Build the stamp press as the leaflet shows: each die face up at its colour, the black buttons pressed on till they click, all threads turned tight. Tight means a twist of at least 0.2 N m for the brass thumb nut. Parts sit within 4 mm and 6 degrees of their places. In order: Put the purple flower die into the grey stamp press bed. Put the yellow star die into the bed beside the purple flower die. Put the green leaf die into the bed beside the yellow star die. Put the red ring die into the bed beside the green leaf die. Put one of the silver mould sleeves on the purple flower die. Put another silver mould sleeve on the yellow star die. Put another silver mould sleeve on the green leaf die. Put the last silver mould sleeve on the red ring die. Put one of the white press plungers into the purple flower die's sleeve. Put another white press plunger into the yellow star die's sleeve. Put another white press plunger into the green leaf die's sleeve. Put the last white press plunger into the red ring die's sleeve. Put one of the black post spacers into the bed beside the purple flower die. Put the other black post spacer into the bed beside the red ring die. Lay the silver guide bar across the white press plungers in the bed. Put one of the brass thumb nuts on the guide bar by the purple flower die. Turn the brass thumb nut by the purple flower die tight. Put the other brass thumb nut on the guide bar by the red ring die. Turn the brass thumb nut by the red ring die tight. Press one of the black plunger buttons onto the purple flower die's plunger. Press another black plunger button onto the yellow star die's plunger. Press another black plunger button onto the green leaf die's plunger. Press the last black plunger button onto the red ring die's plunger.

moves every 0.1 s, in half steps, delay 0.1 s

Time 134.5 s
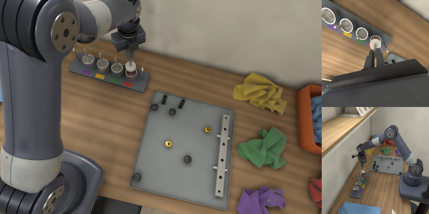C567 R492664370500600500588500548009e466556305

hold
hold
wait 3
R503498496
hold
hold
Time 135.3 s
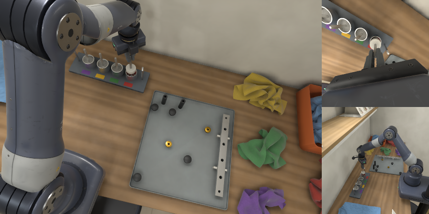C567 R493667369500600500588500548009e467558306

hold
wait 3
R499504498
R499510498
R499514498
R501514497
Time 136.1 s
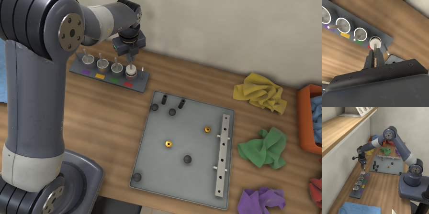C567 R493669369500600500588500548009e467558307

R501516497
R501516497
R499514498
R499512498
hold
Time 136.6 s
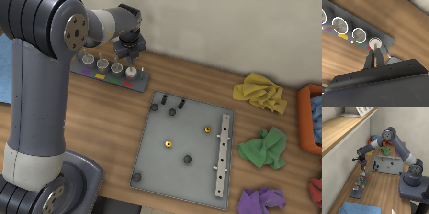C567 R493673369500600500588500548009e468560309

hold
hold
R501508497
R501516497
R501520497
R499520498500500500513
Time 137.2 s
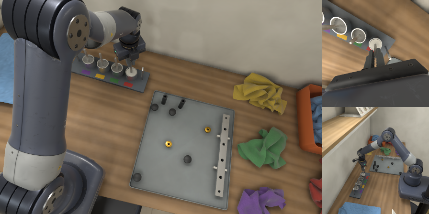C567 R493676369500600500588500548009e468562310

R499512498
hold
hold
R501496497
R501482497
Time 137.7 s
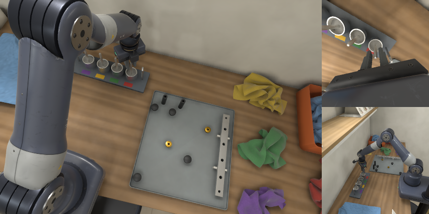C567 R493679369500600500588500548022e469563311

R504466495
R518456482
R536454466500500500514
R563468443
R582488427
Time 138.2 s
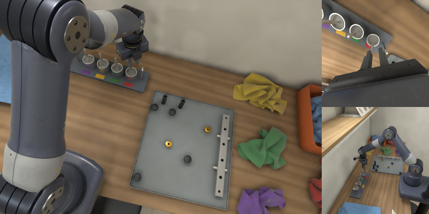C567 R499669364500600500588500548027e471557303

R591502419
R591508419
R590532420
R583554426
R559554448
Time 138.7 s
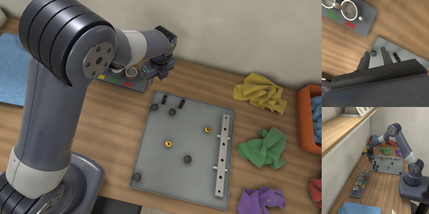C567 R523674343500600500588500548036e485558295

R534540469
R513520486
hold
hold
R497500499
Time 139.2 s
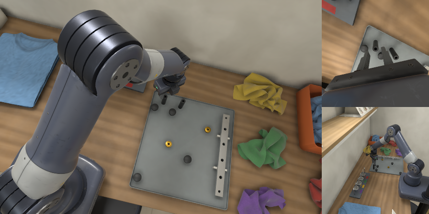C567 R530681337500600500588500548036e489561296

hold
hold
hold
R500508500
R502520499
R502534499
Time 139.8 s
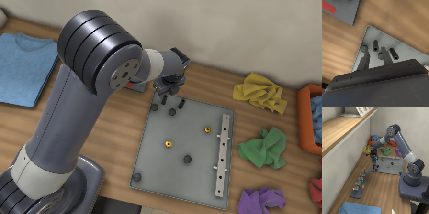C567 R530683338500600500588500548036e490562296

R501540497
R499534498
R499524498
R499512498
hold
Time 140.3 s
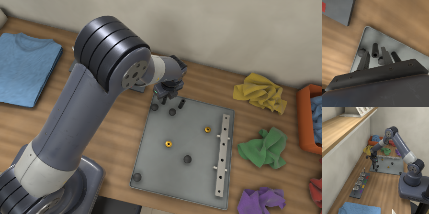C567 R530691337500600500588500548036e493567299

hold
R500498500500500500475
hold
hold
hold
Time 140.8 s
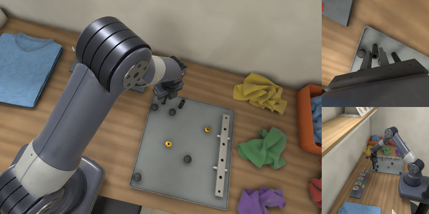C567 R530692338500600500588500548020e493567299

hold
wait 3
R499484498
R497464499
R490438503
R478416509
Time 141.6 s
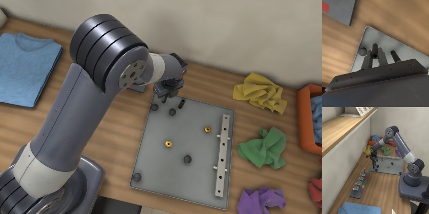C567 R529684338500600500588500548019e490563297

R446404526
R415406541
R398408550
R391418551
R390446552
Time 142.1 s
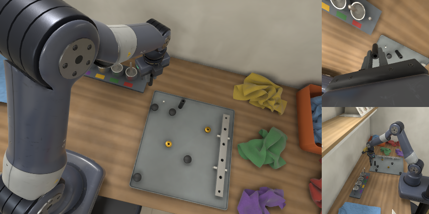C567 R507659349501600500588499548019e471549292

R391476554
R390494557
R389498555501498502500
R391500554
R395500554
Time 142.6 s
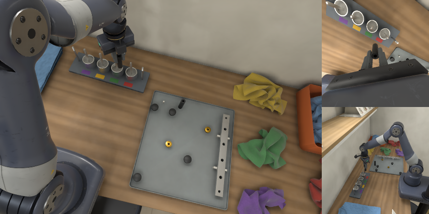C567 R477656364501600500587500549019e457549297

R392500553
R392498553
R394498552
R395498554
R396500551
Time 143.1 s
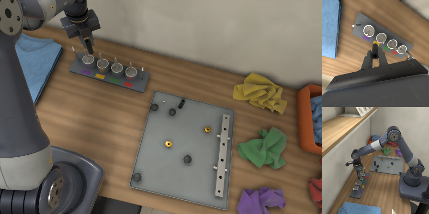C567 R450656377501600500587500549019e447552304

R403500547
R431498533501498502500
R463498516
R485498506
hold
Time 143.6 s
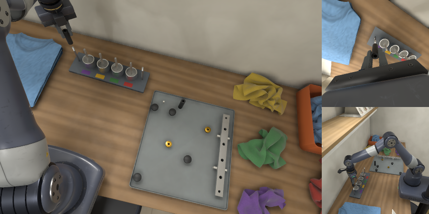C567 R431656387500600500587500549019e437559312

hold
R504498498
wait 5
R504502498
R504508498
R504514498
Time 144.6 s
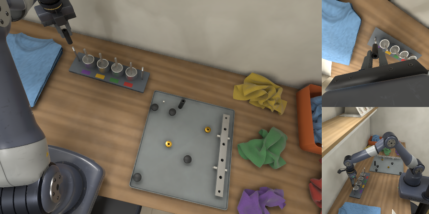C567 R431657387500600500587500549019e438559312

R502518499
R502518499
R501518497
R503518496
R501518497
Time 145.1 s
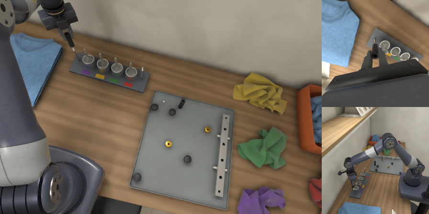C567 R431662388500600500587500549019e438561314

R501514497
R501510497
R501506497
hold
hold
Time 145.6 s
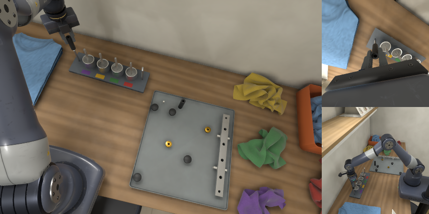C567 R431666387500600500587500549019e437563315

hold
R502510499
R502524499
R501538497
R503544496
R502548499
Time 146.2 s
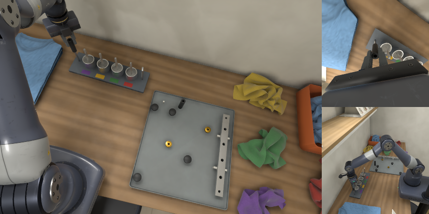C567 R431671387500600500587500549019e437565317

R502548499
R503546496
R504544498
R502540499
R504532498
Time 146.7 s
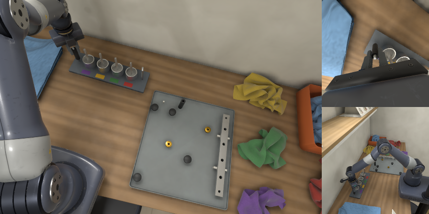C567 R431686387500600500587500550019e437573323

R504516498
hold
hold
R504500498500500500510
hold
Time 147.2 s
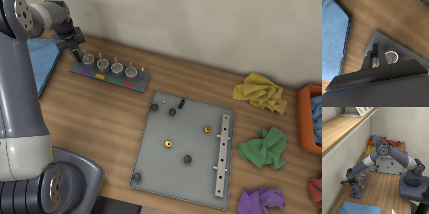C567 R431689387500600500587500550020e437574324

hold
hold
R501490497
R501474497
R501450497
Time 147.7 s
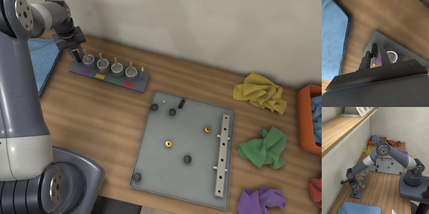C567 R432687388500600500587500549029e437573323

R501424497
R510408493
R528406484
R557428471500500500507
R586458458
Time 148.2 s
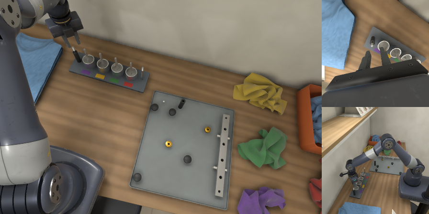C567 R438665385500600500587500550029e441560313

R608484447
R615494443500502500500
R617498442
R616498445
R612498447
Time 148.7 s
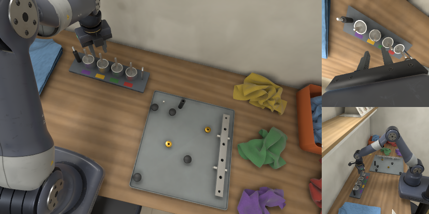C567 R469663370499600500587500549036e455553304

R610500448
R611500445
R609498446
R611498445
R610500448
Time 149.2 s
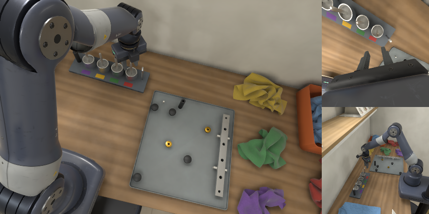C567 R499663356499600500587501549036e469551297

R610500448499502498500
R609500446
R609510446
R610528448
R610548448
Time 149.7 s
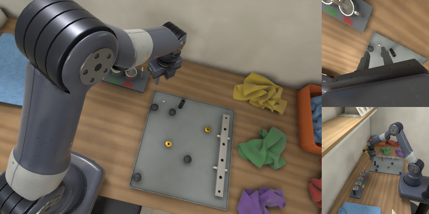C567 R527665343499600500588501548036e481554293

R605566451
R586568458
R555552472
R527530486
R509512495
